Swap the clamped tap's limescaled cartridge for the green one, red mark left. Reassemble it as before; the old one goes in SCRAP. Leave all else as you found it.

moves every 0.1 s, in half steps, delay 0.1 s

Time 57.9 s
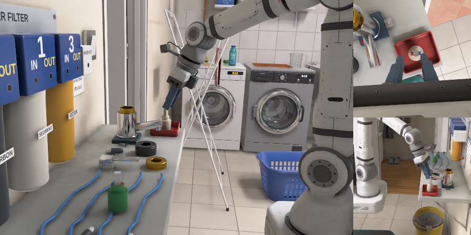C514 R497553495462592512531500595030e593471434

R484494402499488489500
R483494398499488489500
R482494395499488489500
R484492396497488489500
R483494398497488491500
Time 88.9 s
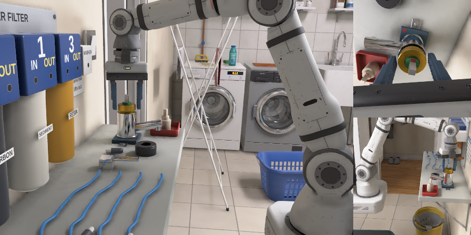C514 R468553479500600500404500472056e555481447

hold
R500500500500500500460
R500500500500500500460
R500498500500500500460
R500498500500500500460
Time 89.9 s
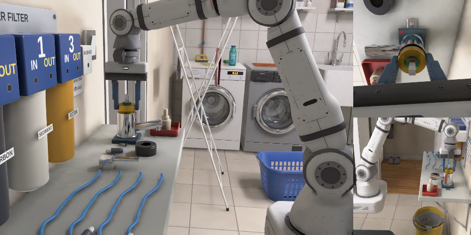C514 R468553479500600500400500508048e555481447

R500500500500606500500
R500500500500608500500
R498500499500608500500
R498500499500608500500
R498500499500608500500
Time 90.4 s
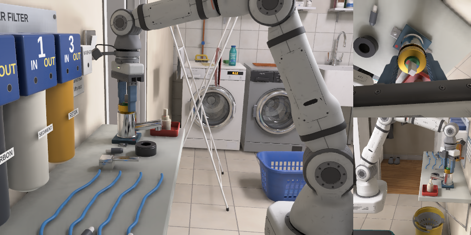C514 R468553479500600500451500587048e555481447

R498500499500606500500
R497500501498606499500
R497502501498608499500
R497502501498608499500
R497502501498608499500
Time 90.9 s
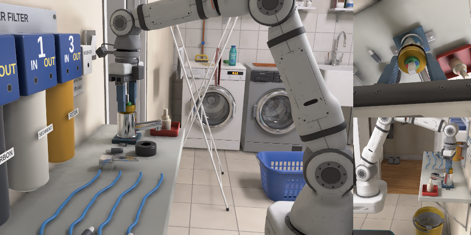C514 R468553479500600500546500589048e555481447

R499502502498608499500
R499502502500606500500
R499502502500606500500
R499502502500608500500
R499502502500608500500
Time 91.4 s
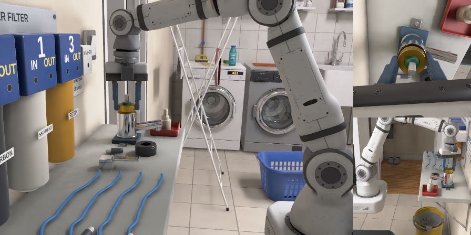C514 R468553479500600500599500511048e555481447

R499502502500600500500
R499502502500564500500
R499502502500524500500
hold
hold
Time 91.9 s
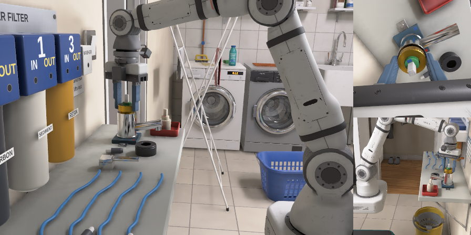C514 R468553479500600500589500454048e555481447

R501500503500500500510
R501498503500492500509
R501498503500456500500
R500498500500416500500
R500500500500396500500
R500500500500392500500
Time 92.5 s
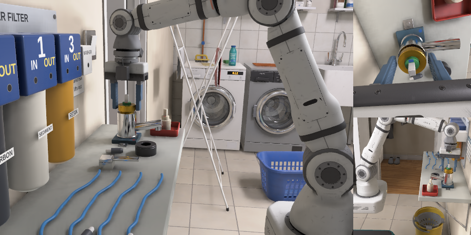C514 R468553479500600500600500494057e555481447

R500500500500392500500
R500500500500394500500
R500500500500394500500
R500500500500392500500
R500500500500392500500
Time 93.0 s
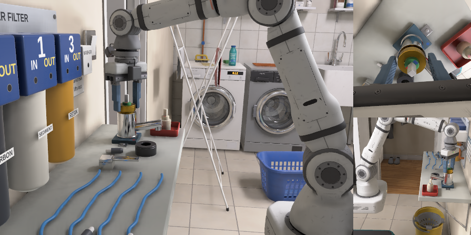C514 R468553479500600500561500580057e555481447

R500498500500394500500
R500498500500394500500
R500500500500392500500
R500500500500392500500
R500500500500394500500
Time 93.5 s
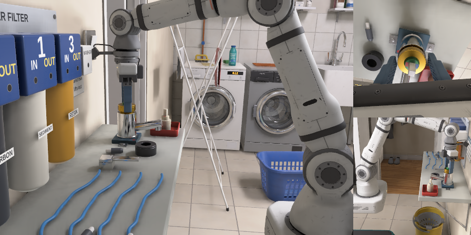C514 R468553479500600500467500594057e555481447

R500500500499394502500
R500500500499392502500
R502498501500392500500
R500498500502394501500
R500500500502394501500
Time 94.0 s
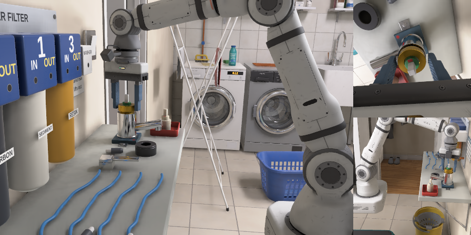C514 R468553479500600500403500524057e555481447

R501500498500400500500
R500500500500436500500
R500500500500476500500
hold
R500500500500500500460
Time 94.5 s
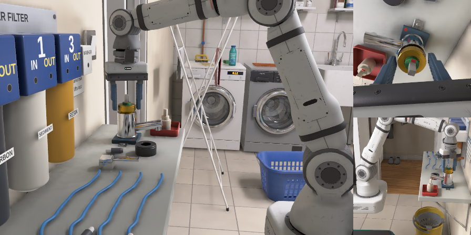C514 R468553479500600500406500467057e555481447

R500500500500500500460
R500500500500500500460
R500498500500500500460
R500498500500500500490
R500498500500500500490
R500498500500508500490
